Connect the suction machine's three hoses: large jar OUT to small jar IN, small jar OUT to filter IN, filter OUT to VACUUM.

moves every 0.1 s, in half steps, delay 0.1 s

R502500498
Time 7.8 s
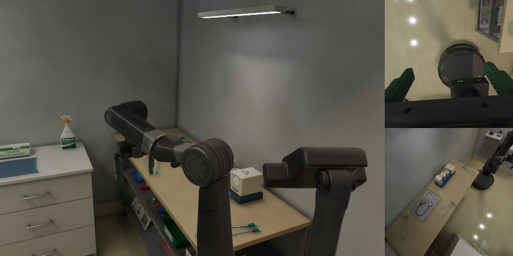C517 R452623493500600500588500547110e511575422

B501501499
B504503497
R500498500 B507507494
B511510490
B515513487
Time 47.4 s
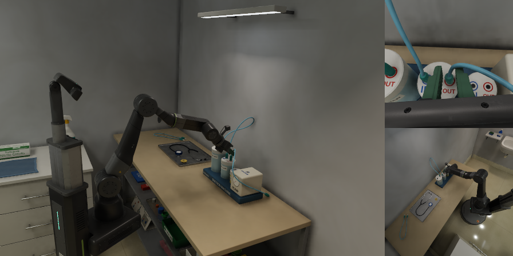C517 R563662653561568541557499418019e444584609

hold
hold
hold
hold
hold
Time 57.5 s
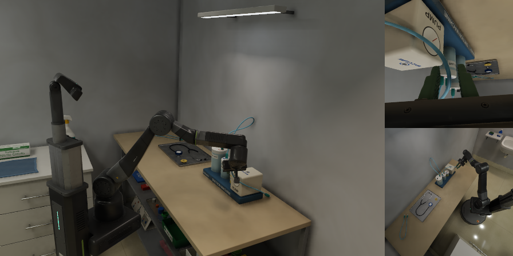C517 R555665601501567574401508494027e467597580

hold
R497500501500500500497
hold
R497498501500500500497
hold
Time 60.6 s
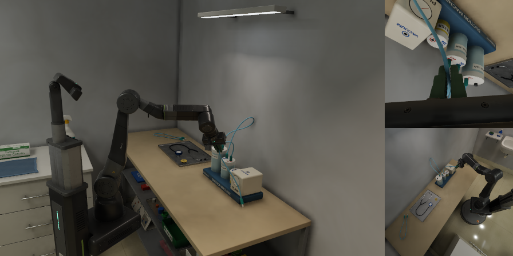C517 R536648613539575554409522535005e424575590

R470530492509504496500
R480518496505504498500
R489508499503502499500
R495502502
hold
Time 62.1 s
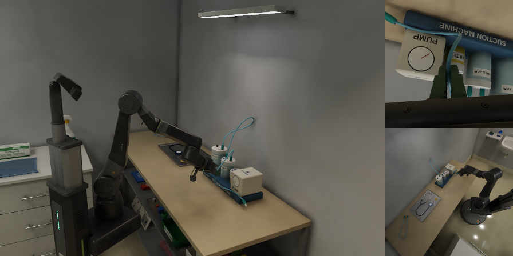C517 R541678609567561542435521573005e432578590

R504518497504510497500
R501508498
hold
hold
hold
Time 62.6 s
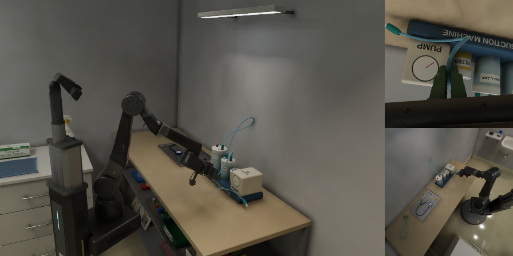C517 R541680608569560541438520576005e434578590

R496486507494498506500
R497472514490494513500
R495458522485492519500
R494448527481492526500
R493434533475492532500
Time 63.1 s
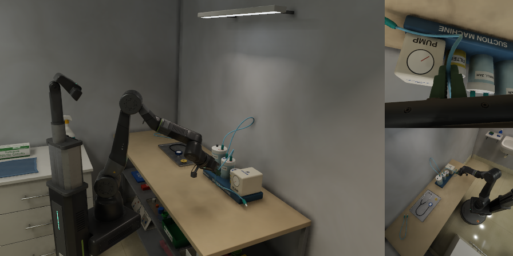C517 R540672613557573538431518570005e429577593

R492426535471490536500
R490426531470494538500
R488432525470500538500
R489438519471508541500
R488442514469516540500
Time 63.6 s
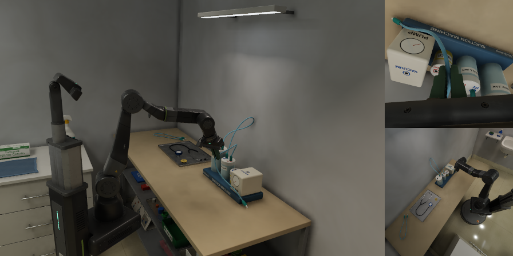C517 R538653620526595516424510565005e432578600

R485444510471520536500
R486448508477518529500
R502470497493504508500
R521498487509490484500
R530520478523480467500
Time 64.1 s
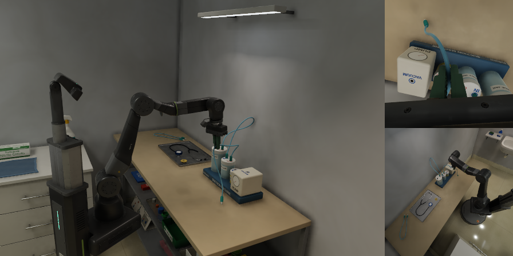C517 R539643620514599502428509569005e439581604

R532536479530474457500
R533542482533470452500
R533542482533468452500
R529536484529474459500
R521526487522482469500
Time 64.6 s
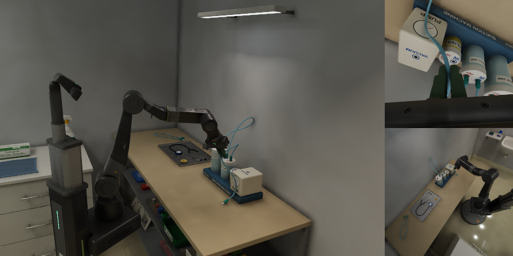C517 R548654615545581536418522553005e432578595

R514516492513488480500
R507508495507492488500
hold
R497500501501500498500
hold
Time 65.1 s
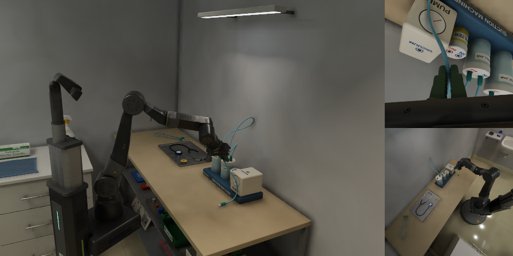C517 R550656614551573544418527550005e433578593

hold
R504492493499490502500
R513484484500480504500
R526474473498468508500
R536468468497458510500
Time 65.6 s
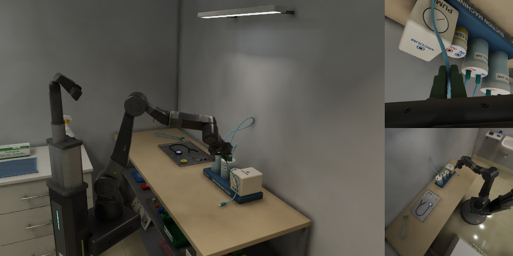C517 R553653611542575550411525538005e440580591

R545470468496456507500
R551480474496456503500
R560492483495452493500
R568502489494450483500
R559510496496458482500
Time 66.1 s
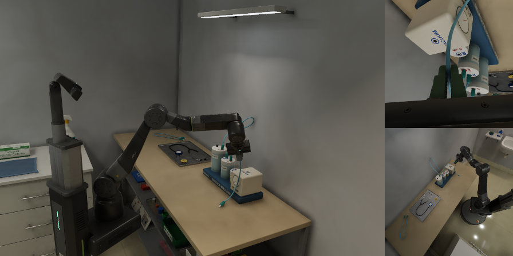C517 R571650604518578560405529491005e465595586

R544510504496470486500
R526506503499480490500
R514502503499488493500
hold
hold
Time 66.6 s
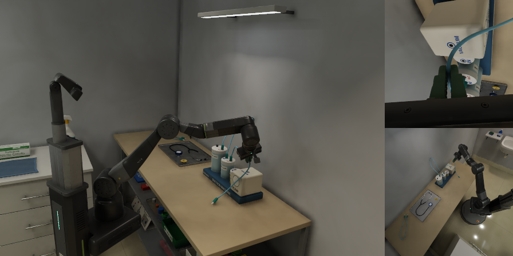C517 R576651605515578561409535478005e475603586

hold
R498498499
R498498499500500500514
hold
hold
hold
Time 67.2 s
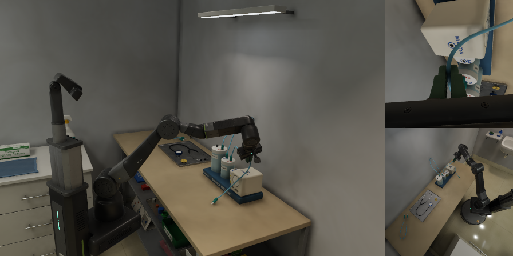C517 R577651604515578561409535478005e475603586

hold
hold
hold
hold
R497496498
R496486491
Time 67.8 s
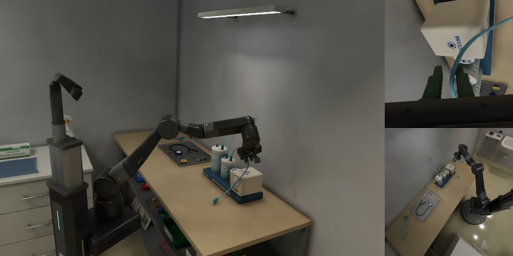C517 R576651604515578561409535478019e475603586

R491474479500500500515
R481458464
R473448453
R470454456
R469470465
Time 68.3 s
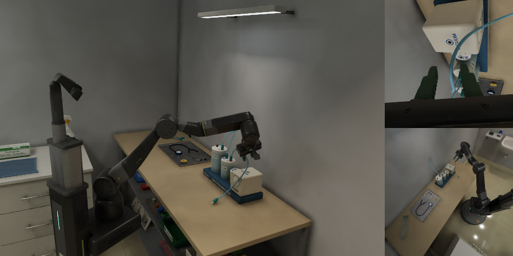C517 R573642596515578561409535478034e472601582

R476482477
R484488487
R494494494
hold
R497498501
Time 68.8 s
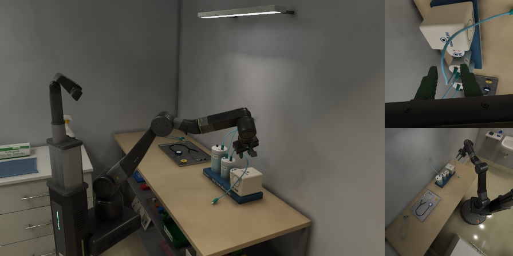C517 R569638592515578561409535478034e469599580

hold
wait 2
R487510502494492499500
R476526507489484496500
R461544513480468491500
R449560513469448485500
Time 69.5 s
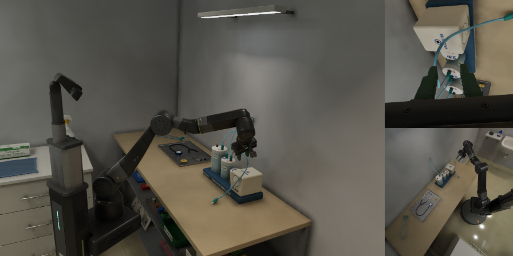C517 R563646593508584554417536458034e467596582

R448570515462430481500
R449570513459418479500
R454570513460410482500
R457566512463408489500
R461566513466406495500
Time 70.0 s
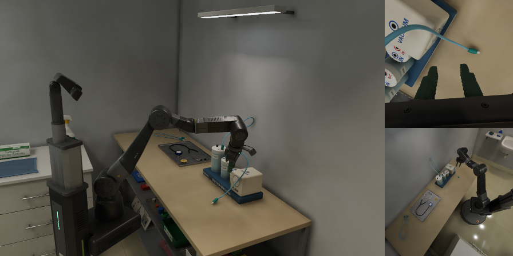C517 R552663596493597524472522406034e464594593

R464566512468406500500
R464566512473410508500
R465564513477418512500
R474556511482436513500
R479542509487456511500
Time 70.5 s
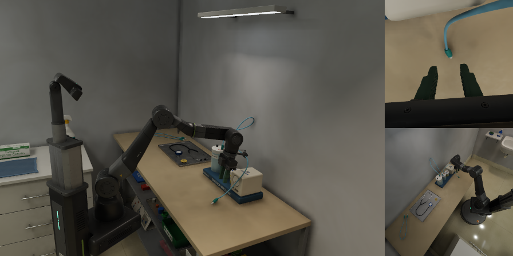C517 R543681600480598490547500412034e466597603

R484526505493474508500
R489514503497488505500
R495504502499496502500
hold
hold
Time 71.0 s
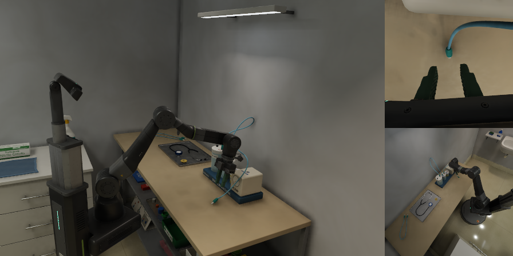C517 R541685601478596484558500418034e467598606

hold
hold
R497498498
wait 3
R493516496500500500496
R487536490
R481560485
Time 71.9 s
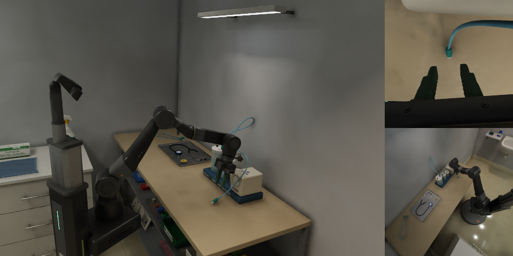C517 R540688600478596484558500418034e467598605

R479576484
R482570488
R486552492
R491532495
R495518497
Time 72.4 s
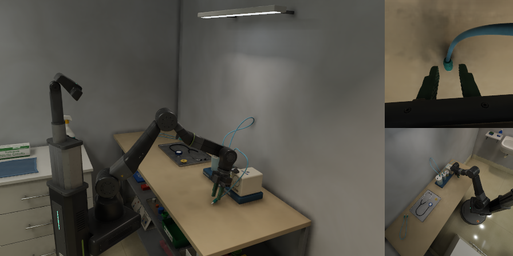C517 R536705597477596484558500418030e470601605

hold
R498500499
hold
hold
R497498501500500500470
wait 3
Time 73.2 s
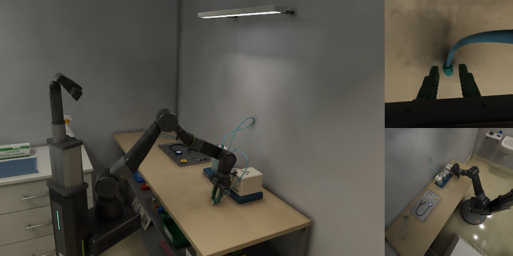C517 R536706597478596484558500418024e471601605

hold
hold
R498488499
R498472499
R498444499506500494500
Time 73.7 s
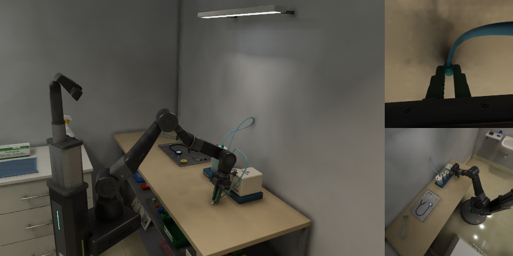C517 R536705597477596484558500418013e470600605

R497414501516498484500
R499390502529496473500
R501374503537494461500
R508372511543490455500
R517376528542486453500
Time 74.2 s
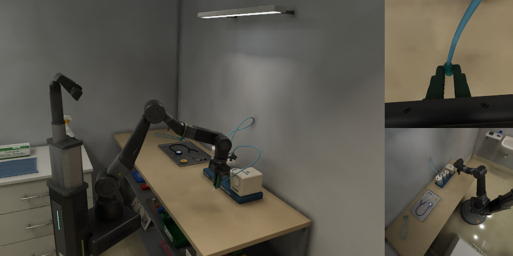C517 R537678597501600507561505421013e447584596

R534400553540484453500
R552430579537480454500
R567464599534478459500
R572492609533478466500
R574516610529480473500
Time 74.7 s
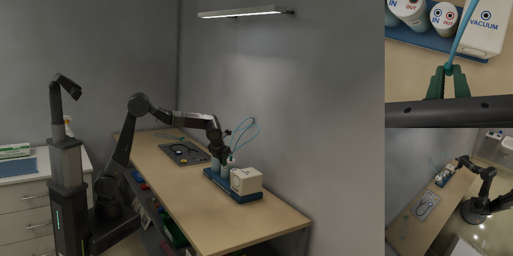C517 R550659616534584543576502435013e442582595

R569532602524484477500
R555540586517488482500
R539540563510492490500
R523530540506496497500
R512522523503498499500
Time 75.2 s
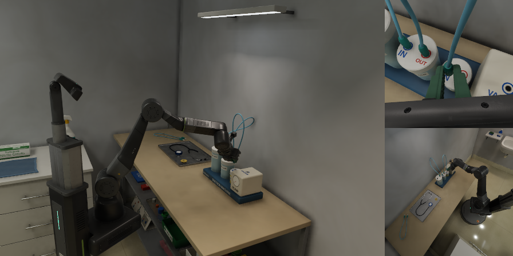C517 R566668639540569560583500445013e456589600

R503510511
hold
hold
R498500499
hold
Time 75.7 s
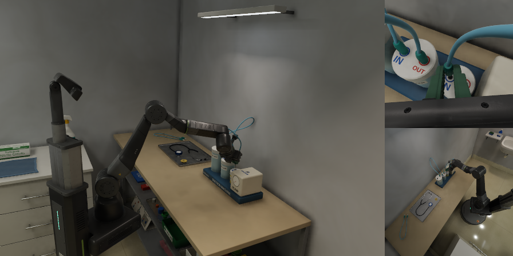C517 R567669641540568561583500445013e457590601

hold
R496506500501500498500
R496516500500500496500
R498520499
R498520499
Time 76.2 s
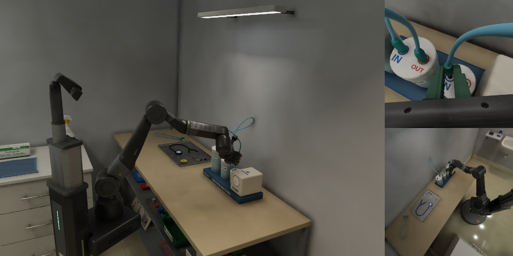C517 R567672641541568561583498445013e458591601

R498518499
R497516501
R496516500
R497518498
R497524498
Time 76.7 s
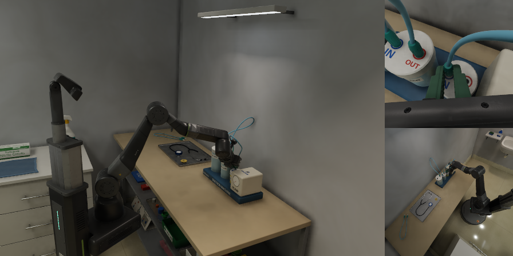C517 R567676641542567561583498445013e460592601

R497528498
R497532498
R498536499
R498532499
R498534499
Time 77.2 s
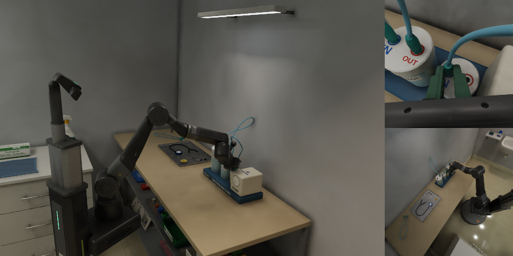C517 R567679641543565562583498445013e461592600

hold
hold
R498518499
R498504499
R497496498
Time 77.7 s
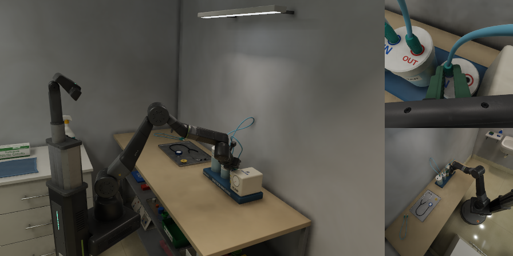C517 R567679641542566562583498445013e461592601

R497494498
R497492498
hold
hold
hold
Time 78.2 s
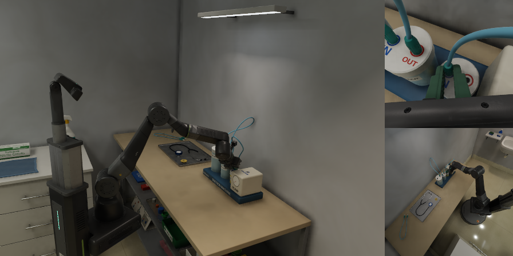C517 R567679641541568561584499445013e460592601

hold
E507501
E529504
E561508
E595512
E622515
E638517
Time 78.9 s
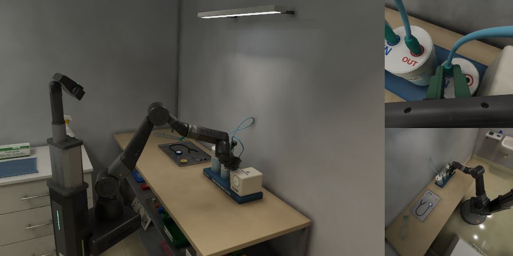C517 R567679641541568561584499445013e460592601

E641518
E629516
E605513
E570509
hold
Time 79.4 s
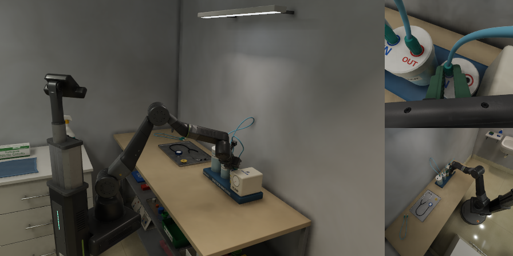C517 R567679641541568561584499445013e460592601

hold
hold
hold
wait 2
R498498500
hold
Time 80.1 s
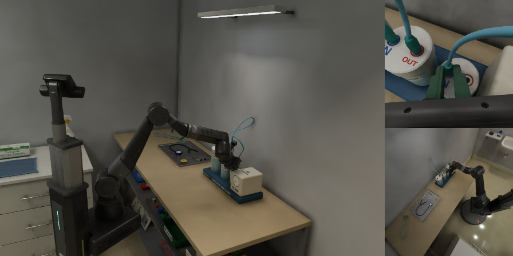C517 R567679641541568561584498445013e460592601

hold
hold
hold
R498498500500500500510
R498498500500500500507
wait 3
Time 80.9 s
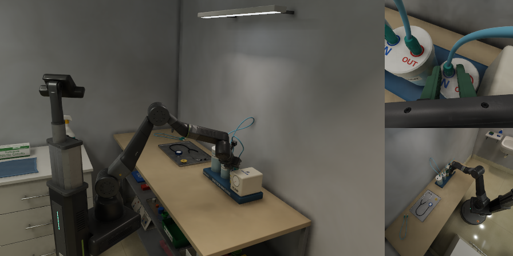C517 R567679641541568561584499445021e461592601

hold
R492492496500500498500
R484478488502502496500
R462472489502504496500
R432476498
